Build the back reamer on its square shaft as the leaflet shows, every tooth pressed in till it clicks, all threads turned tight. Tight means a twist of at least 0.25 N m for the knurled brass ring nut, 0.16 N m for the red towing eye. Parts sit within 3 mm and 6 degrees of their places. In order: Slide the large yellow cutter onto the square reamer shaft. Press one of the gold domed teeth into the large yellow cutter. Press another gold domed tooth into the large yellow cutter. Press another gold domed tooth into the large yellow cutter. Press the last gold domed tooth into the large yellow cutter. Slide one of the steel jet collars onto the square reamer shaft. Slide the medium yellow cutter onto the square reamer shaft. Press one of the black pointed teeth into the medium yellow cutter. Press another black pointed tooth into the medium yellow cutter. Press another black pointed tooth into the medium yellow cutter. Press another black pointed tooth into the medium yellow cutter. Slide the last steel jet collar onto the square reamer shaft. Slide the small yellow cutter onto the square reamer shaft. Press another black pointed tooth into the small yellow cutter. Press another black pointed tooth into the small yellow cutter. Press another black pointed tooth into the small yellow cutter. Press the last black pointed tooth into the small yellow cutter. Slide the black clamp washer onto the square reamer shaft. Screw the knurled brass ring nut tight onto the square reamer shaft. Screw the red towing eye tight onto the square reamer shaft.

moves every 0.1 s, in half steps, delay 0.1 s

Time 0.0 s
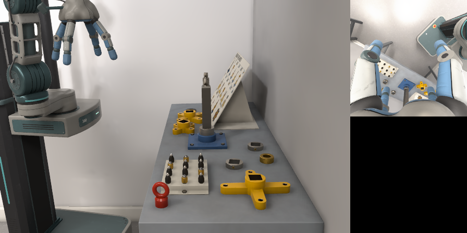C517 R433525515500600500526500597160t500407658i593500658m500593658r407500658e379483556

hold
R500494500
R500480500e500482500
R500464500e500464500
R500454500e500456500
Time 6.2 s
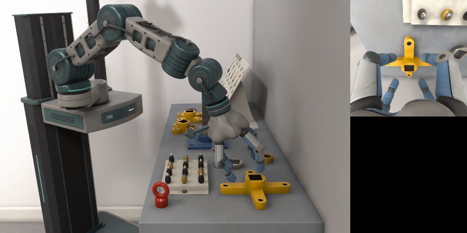C517 R542596467536593499569474567085t500448658i552500658m500552658r448500658e464503502

hold
R500502500
R502512501498500499500
R502526504e499516502
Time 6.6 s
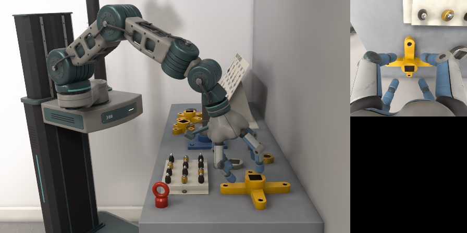C517 R542597467536593498569474567085t500448658i552500658m500552658r448500658e464503502

R500538503
R499544502
R500538500
R500526500t500505500i495500500m500495500r505500500
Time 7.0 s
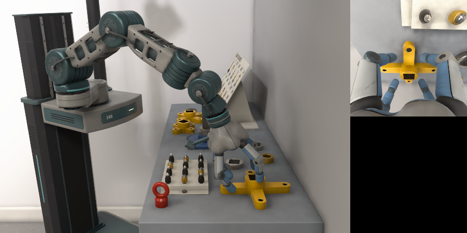C517 R542605467537593498569474567085t500448658i552500658m500552658r448500658e465507501

R500514500
R502508501t500505500i495500500m500499500r505500500
R500506500t500505500i495500500r501500500
Rt500505500i494500500
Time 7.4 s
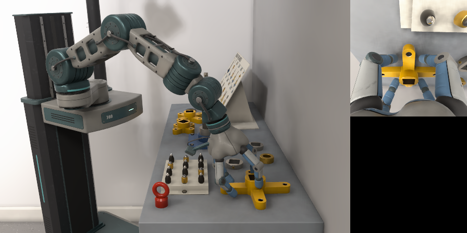C517 R542608467537593498569474567078t500453658i547500658m500550658r451500658e466509501

R500504500t500505500i494500500
R500504500t500506500i494500500
Rt500506500i494500500
Rt500506500i494500500
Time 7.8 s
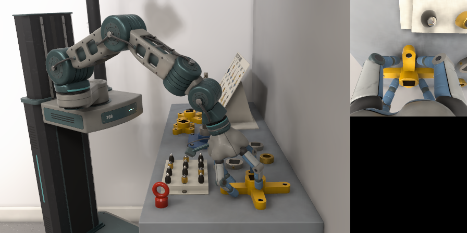C517 R542609467537593498569474567072t500460658i541500658m500551658r451500658e466510500

Rt500506500i494500500
Rt500506500i494500500
Rt500506500i494500500
Rt500506500i494500500
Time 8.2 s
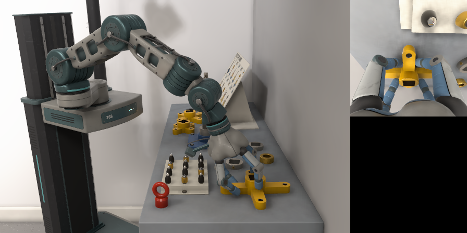C517 R542609467537593498569474567065t500467658i534500658m500551658r451500658e466510500

Rt500506500i499500500
Rt500514494i478500491m500477495r524500494
Rt500526485i459500475m500455482r545500481
Rt500536476i446500458m500441467r557500467
R500498500500498500500t500534478i448500459r555500468
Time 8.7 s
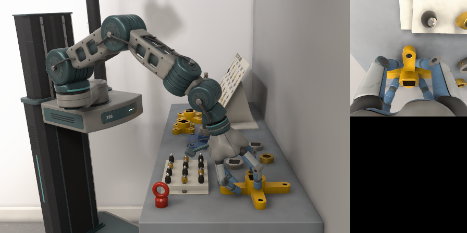C517 R542609467537593498569474567057t500472657i531500658m500549657r455500657e466510500

R499498502t500533479i448500460
R500492503i449500461m500443468
R500480503m500443469
R503466507
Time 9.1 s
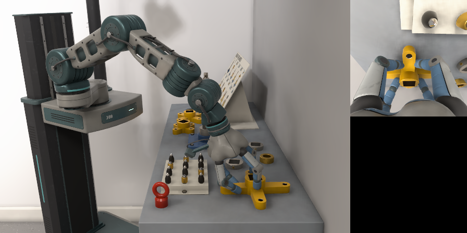C517 R542609467537593498569474568056t500473656i530500657m500548657r456500657e466510500

R504454515
R506440529
R503422547
R503410564
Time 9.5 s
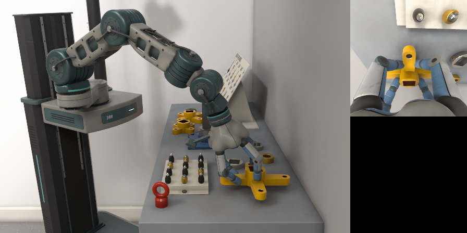C517 R542602471535593498569475568056t500473656i530500657m500548657r456500657e465505503

R502410576
R501414580501502496500
R500416579
R496416581t500532480i449501461m501443468r553501469e464460546
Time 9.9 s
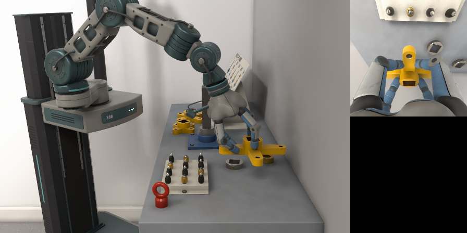C517 R543586486536593498569475567056t500473656i530500657m500548657r456500657e461493513

R494418584e462460546
R491418585i449501461m501443468r553501469
R490420586i449501460m501443468r553501469
R487422587i449501460m501443468r553501469
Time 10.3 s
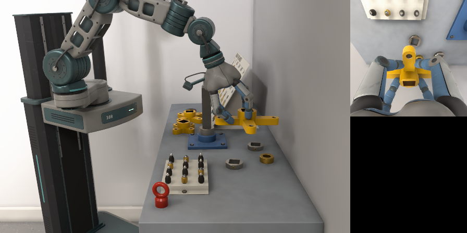C517 R542570504536593498570475567056t500473656i530500657m500548657r456500657e454484524

R482422586501502496500i449501461m501443468r553502469
R480426586i449501461m501443468r553502469
R476428588i449502461m501443468r553502469
R470432589i449502461m501443468r553502469
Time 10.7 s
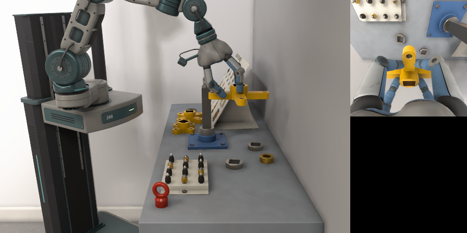C517 R539555522536593497570474566056t500473656i530500657m500548657r456500657e446477532

R466434589i449502461m501443468r553502469
R460438590i449502461m501443468r553502469
R456444592501500496500i449502461m502443468r553502469
R448454589i449502461m502443468r553502469
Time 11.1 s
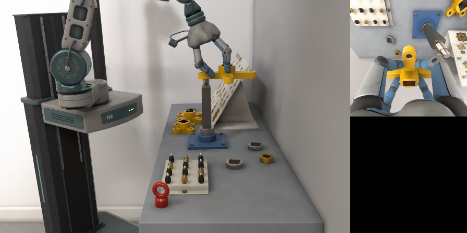C517 R532543541537593497570474566056t500473656i530500657m500548657r456500657e437472538

R443464582500500497500i449502461m502443468r553502469
R448478566i449502461m502443468r553502469e463496507
R457494546i449502461m502443468r553502469
R471504526i449502461m502443468r553502469
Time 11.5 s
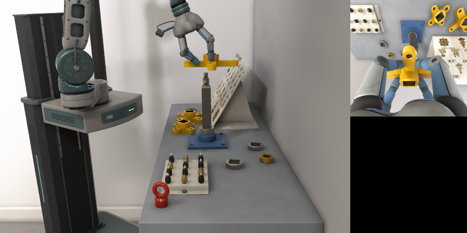C517 R522537559537593497570474566056t500473656i530500657m500548657r456500657e429470540

R487510511i449502461m502443468r553502469
R498508503i449502461m502443468r553502469
Ri449502461m502443468r553502469
R498492499i449502461m502443468r553503470
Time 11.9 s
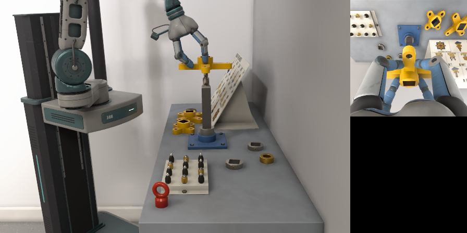C517 R518540562537593497570474566056t500473656i530500657m500548657r456500657e427470541

Rt500531481i449502461m502443468r553503470
R498490499501500496500i449502461m502443468r553503470
R497490500i449502461m502443468r553503470
R497490500499500494500i449502460m502443468r553503469
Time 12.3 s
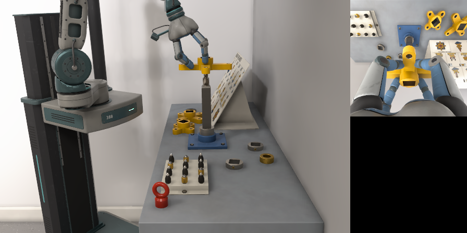C517 R518540562537593497570474566056t500473656i530500657m500548657r456500657e427470540

Ri449502460m502443468r553503469
Ri449502460m502443468r553503470
Ri449502461m502443468r553503470
R497492500501500496500i449502461m502443468r553503470
R497494500i449503460m502443467r553503469
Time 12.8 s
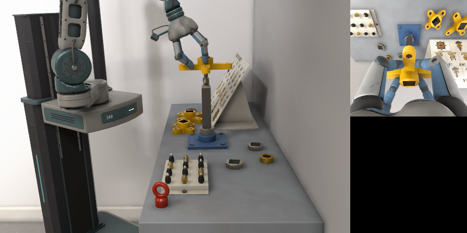C517 R518540562538593497570474566056t500473656i530500657m500548657r456500657e427470540

R497506500i449503460m502443467r553503469
R498520503501502496500i449503460m502443467r553503469
R496538502i449503461m502443468r553503470
R497546500i449503461m502443468r553503470
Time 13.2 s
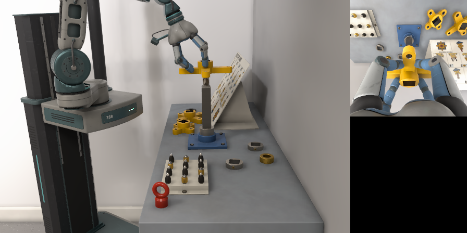C517 R518545563538592497570473566056t500473656i530500657m500548657r456500657e427470541

R497540498i449503461m502443468r553503470
R497528500i449503461m503443468r553503470
R497516500t500531482i449503461m503443468r552503470
R497512500i449503461m503443468r552503470
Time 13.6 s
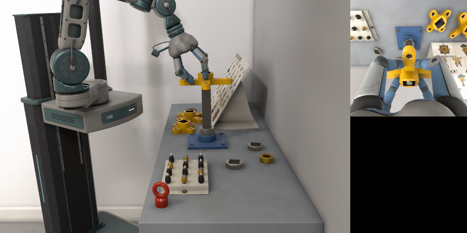C517 R518555562538592497571473565056t500473656i530500657m500548657r456500657e429470542

R498512499i449503460m503443467r552503470
R497518500i449503460m503443467r552503470
R497534500t501530482i449503460m503443467r552503470
R497552500i449503460m503443467r552503470
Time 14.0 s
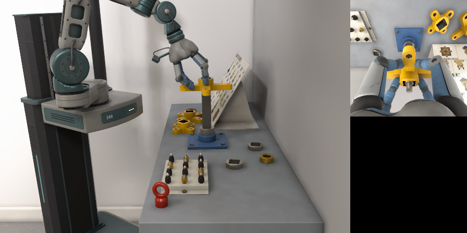C517 R518560563538592497570473565056t500473656i530500657m500548657r456500657e430471542

R497566500i449503460m503443467r552503470
R497574500i449503460m503443467r552503470
R497576500i449503460m503443467r552503470
R497574500t500533479i449500461m500443469r554500469e539526521
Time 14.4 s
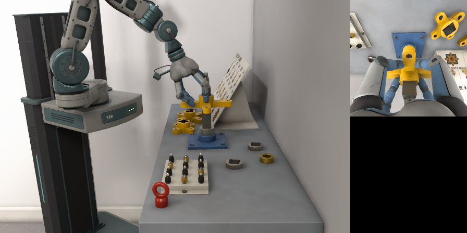C517 R518577563538592497571473565056t500473656i530500657m500548657r456500657e437473545

R497564500e536526519
R497550500e531522515
R498530499e517516510
R497514500e508510506
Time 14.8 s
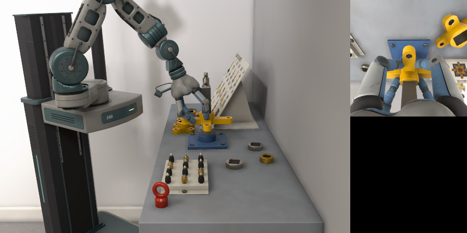C517 R518591563538592497571473565056t500473656i530500657m500548657r456500657e446478549

R497504500e505506504
R497502500e502506504
Re499504502
R497494500
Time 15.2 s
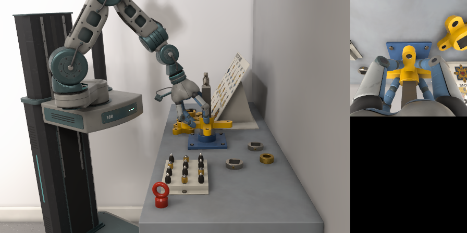C517 R518594563539592497571473565056t500473656i530500657m500548657r456500657e448480550

hold
hold
R500498500500500500500t500518491i470500485m500468489r530500489
R500496500t500499500i501500500m500499500r500500499
Rt500498500i502500500m500502500r498500500
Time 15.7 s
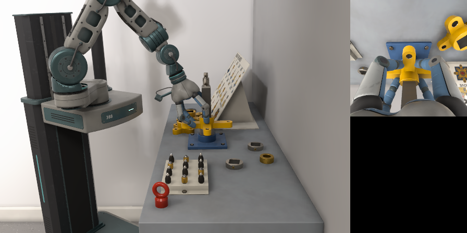C517 R518594563538592497571473565057t500473656i531500657m500549657r456500657e448480550

Rt500496500i504500500m500504500r496500500
R497498500t500484500i514500499m500509499r491500500
Rt500474500i522500499m500517499r483500500
Rt500478500i518500500m500512500
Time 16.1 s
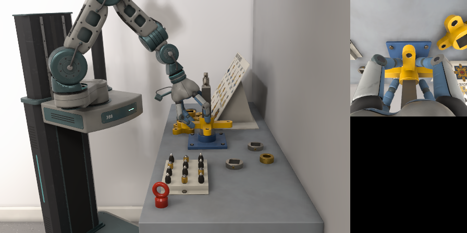C517 R518593563539592497570472565075t500462657i540500657m500556657r449500657e448480550

Rt500490500i509500500m500503500r494500500
Rt500500501m500494500r504500500
Rt500502501m500491500r509500500
Rm500490500
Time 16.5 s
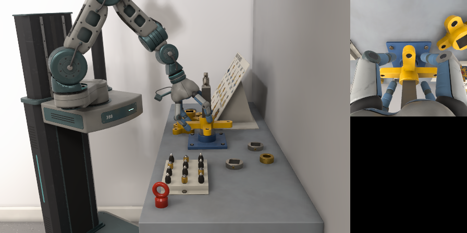C517 R518594563539592497570472565095t500447657i553500657m500561657r441500657e448480550

hold
R497492500
R490476500
R476464502500500503500t500512500i488500500m500489500r511500500
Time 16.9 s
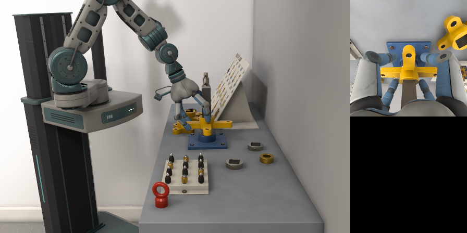C517 R518592563539592497570472565086t500448658i553500657m500553657r447500657e447479550

R462460505501500506500m500488500r512500500
R445468497501500513500t500512500i488500500m500488500r512500500
R424486479500498520500t500513500i488500500m500488500r512500500
R426502452501498526500t500512500i488500500m500488500r512500500
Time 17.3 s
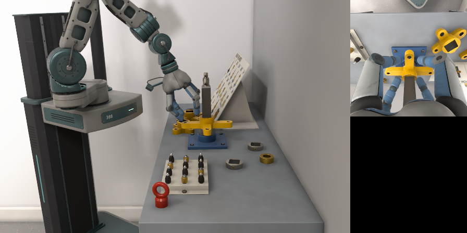C517 R508585562533594498572476565062t500460658i541500657m500541657r458500657e438475547

R450514422502500528500t500513500i488500500m500488500r511500500
R478522400501500526500i488500500m500488500r512500500
R498524390502500521500t500506500i490500500m500490500r511500500
R509522388502500518500t500504500i495500500m500495500r505500500
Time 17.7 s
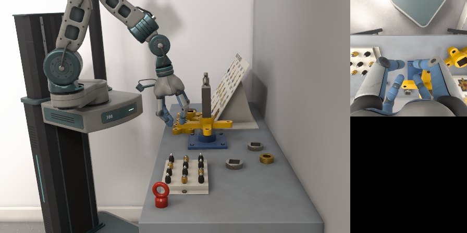C517 R498588545515599499575489566034t500475658i527500657m500527657r472500657e436474541

R518520390501500516500i496500500m500496500r504500500
R523522393499500514500t500508497i490500496m500490496r510500496
R524524399499500512500t500501500i499500500m500499500r501500500
R523528413499500509500m500500501r500500501
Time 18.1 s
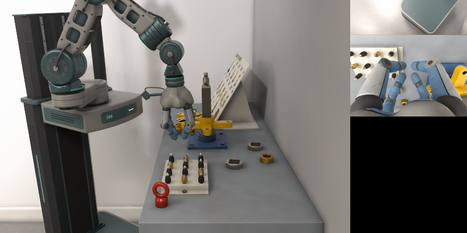C517 R502593522503600501575497566020t500481656i519500656m500519656r480500656e446478532

R520530435m500503502r497500502
R513530462499500502500i502500501
R506526485t500499500
R502518497
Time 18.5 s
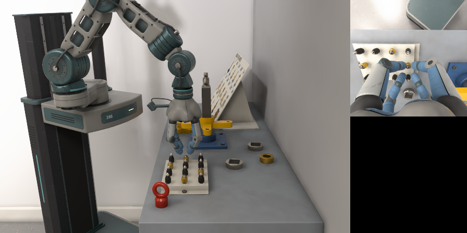C517 R505600510500600501575500566024t500479658i522500657m500522658r478500658e455484524

hold
hold
hold
R500510500498502499500
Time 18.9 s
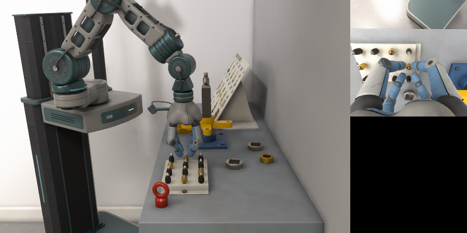C517 R505601509500600500575500566025t500478658i522500657m500522658r478500658e456485524

R499518502
R499520502
R502518501t500505500i495500500m500495500r505500500
R500512500499500502500
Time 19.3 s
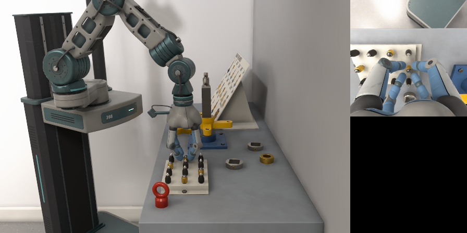C517 R505605510500600500576500565025t500478658i522500657m500522658r478500658e457486524

R500506500t500505500i495500500m500495500r505500500
Rt500506500i495500500m500494500r505500500
Ri495500500m500494500r505500500
Rt500501499i499500499m500498499r502500499
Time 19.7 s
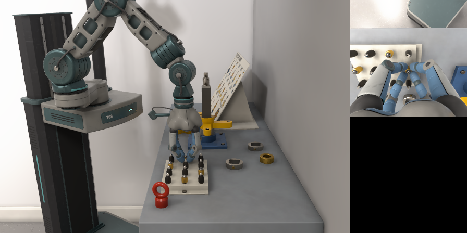C517 R505606510500600499576501565014t500484658i517500658m500517658r483500658e459487524

Rt500510494i485500492m500484491r516500491
Rt500519488i472500481m500471480r529500481
Rt500525484i464500474m500463472r536500473
R500496500
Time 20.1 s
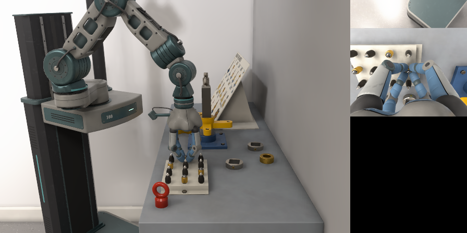C517 R505606510500600499576501565011t500485657i515500657m500515657r485500657e459487524

R500484500i466500475
R500470503t500523485
R495464521
R490460542
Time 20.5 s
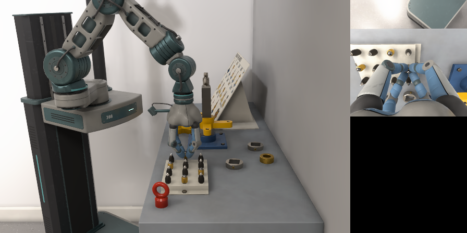C517 R505602510500600499576501565010t500486656i514500657m500515657r485500657e457486524

R485456565
R483452582
R482452593
R484454597
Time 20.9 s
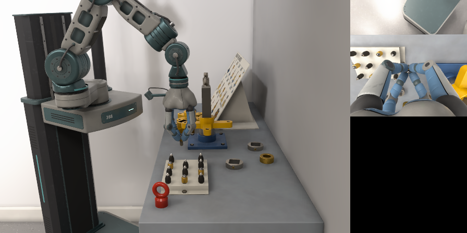C517 R502592525500600499576501565010t500486656i514500657m500515657r485500657e450479531

R489456598
R490456599
R495458600e477492528
R498460602
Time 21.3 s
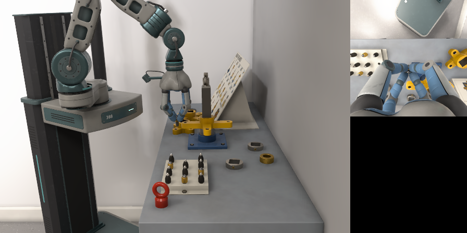C517 R499582546500600499576501565010t500486656i514500657m500515657r485500657e443474539

R505462602
R515466602
R525472599
R537480596
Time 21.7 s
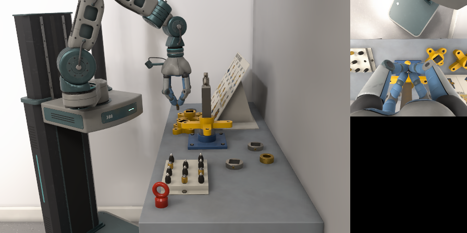C517 R501575568500600499576501565010t500486656i514500657m500515657r485500657e443473545

R557496581
R577512561503500500500
R587530530
R584540504
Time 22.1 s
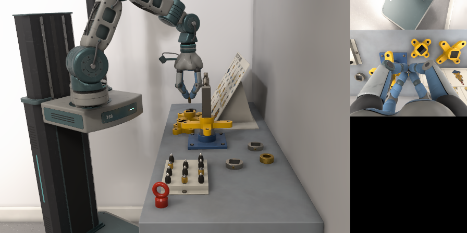C517 R515575584499600499576501565010t500486656i514500657m500515657r485500657e456476552

R565540488501498498500
R546536484
R522530486
R507522493
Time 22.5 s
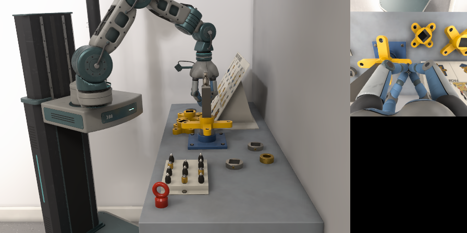C517 R527583582499600500575501566010t500486656i514500657m500515657r485500657e470483556

R500512497
hold
hold
Rt500522486m500464472
R500500500
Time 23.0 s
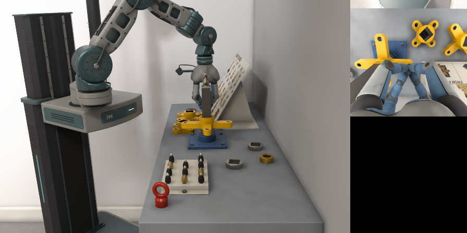C517 R527585582500600500575500566010t500486656i514500657m500515657r485500657e471484556

R503506500
R503512500501500498500
R502516501
R500520500
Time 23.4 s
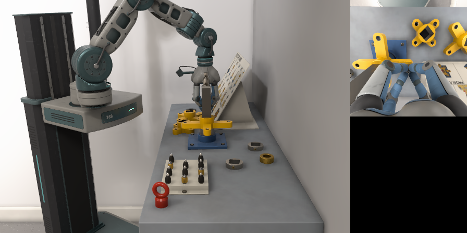C517 R528587582500600500575500566010t500486656i514500657m500515657r485500657e472484556

R500524500
R500526500
R500524500
R500524500
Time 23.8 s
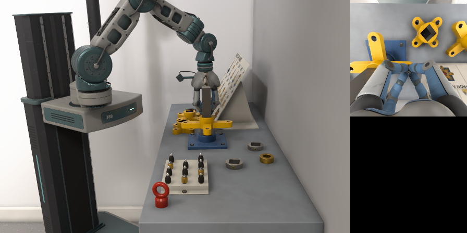C517 R528592582501600500575499566010t500486656i514500657m500515657r485500657e473486557

R498524499
R498524499t500523485m500465474
hold
R500524500
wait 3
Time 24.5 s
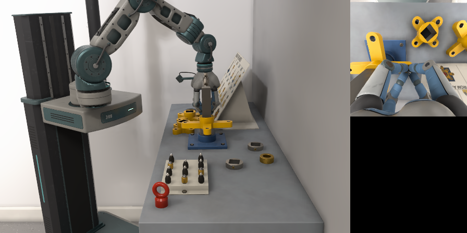C517 R528592582501600501575499566010t500486656i514500656m500515657r485500656e474486557

R500512500t500512494i481500489m500481489r519500489
R500502500t500501500i501500500m500501500r501500500
R500500500t500498500i502500500m500502500r498500500
Rt500496500i504500500m500504500r496500500
R500502500
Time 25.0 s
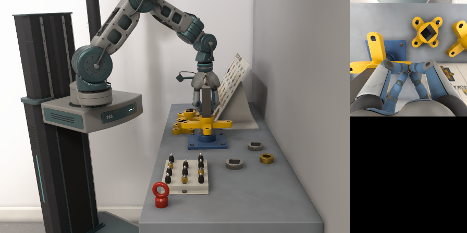C517 R528592582501600500575499566014t500484657i516500657m500517657r483500657e473486557

hold
R500498500
R500484500
R496466502t500499500i501500500m500502500r499500500
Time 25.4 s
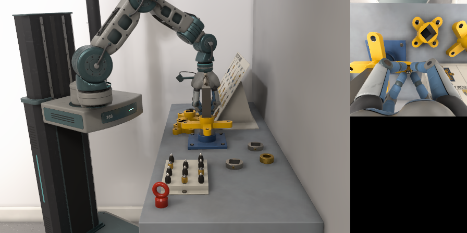C517 R528592582500600500575499566019t500481656i519500657m500519657r481500657e474486557

R476452512t500498500i502500500r498500500
R452448522t500498501m500502500
R426452521t500498501i502500501
R409464506r499500501
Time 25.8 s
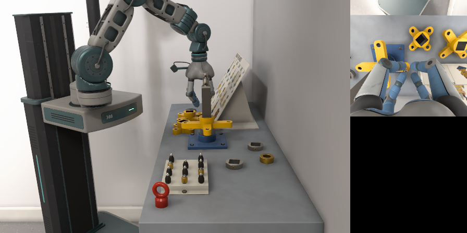C517 R521581585501600500575499566023t500479657i521500657m500521657r479500657e467481556

R406478476
R414492448
R430504422
R446510407
